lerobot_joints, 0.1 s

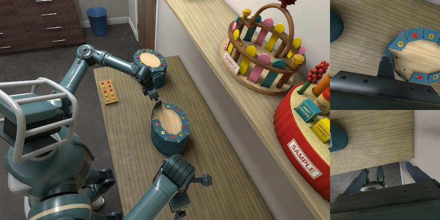R joints -14 140 38 92 -41 100 -151, 385 -288 413, 0 0 -100, 0 -100 0, 110. L joints 116 54 -111 101 -89 74 -133, 531 273 203, 35 0 -94, 0 -100 0, 0. Torso joints 346. Base. Camera 263 -437 1080, 26 56 -79, 94 -33 7
{"right_j1.pos": -13.8, "right_j2.pos": 139.6, "right_j3.pos": 37.7, "right_j4.pos": 91.7, "right_j5.pos": -40.8, "right_j6.pos": 100.0, "right_j7.pos": -150.5, "right_grip.pos": 100, "left_j1.pos": 116.4, "left_j2.pos": 53.8, "left_j3.pos": -110.8, "left_j4.pos": 101.1, "left_j5.pos": -89.5, "left_j6.pos": 74.0, "left_j7.pos": -133.3, "left_grip.pos": 0, "t1.pos": 345.8, "forward.pos": 0.0, "left.pos": 0.0, "turn_left.pos": 0.0}

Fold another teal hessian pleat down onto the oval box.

{"right_j1.pos": -13.8, "right_j2.pos": 139.6, "right_j3.pos": 37.7, "right_j4.pos": 91.7, "right_j5.pos": -40.9, "right_j6.pos": 100.0, "right_j7.pos": -150.5, "right_grip.pos": 100, "left_j1.pos": 114.8, "left_j2.pos": 48.8, "left_j3.pos": -110.1, "left_j4.pos": 100.1, "left_j5.pos": -89.8, "left_j6.pos": 73.5, "left_j7.pos": -129.2, "left_grip.pos": 0, "t1.pos": 345.8, "forward.pos": 0.2, "left.pos": -0.1, "turn_left.pos": 0.0}
